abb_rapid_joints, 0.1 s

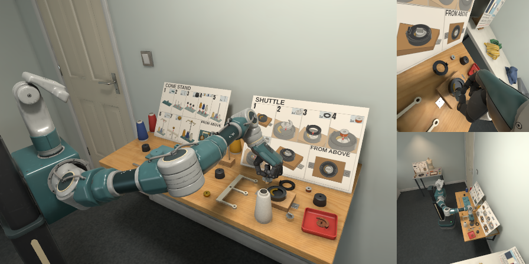R joints 121 57 -123 76 75 -91 74, 568 -471 80, -22 2 -98, 42 -90 -12, 0, tips 18 37 106, 20 52 108, 6 44 67, -10 41 60, -21 40 55. Torso joints 519. Base. Camera -57 -882 664, 57 68 -46, 73 -68 -10
MoveAbsJ [120.9,57.3,-122.8,75.9,75.2,-91.1,74.4], vmax, fine, tool0;
g_MoveTo 0.0;
Set_thumb [17.5,36.9,106.3];
Set_index [19.6,52.1,107.6];
Set_middle [6.3,43.5,67.5];
Set_ring [-10.3,41.1,60.2];
Set_little [-21.4,40.3,54.6];
Set_torso [519.3];
Set_base [0.0,0.0,0.0];

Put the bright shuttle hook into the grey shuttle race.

MoveAbsJ [117.8,55.5,-122.7,68.4,75.5,-92.0,77.8], vmax, fine, tool0;
Set_thumb [17.9,40.0,104.5];
Set_index [20.1,49.2,105.7];
Set_middle [6.2,43.6,68.3];
Set_ring [-10.5,41.3,60.0];
Set_little [-20.9,39.9,54.9];
Set_base [0.0,-0.1,0.0];
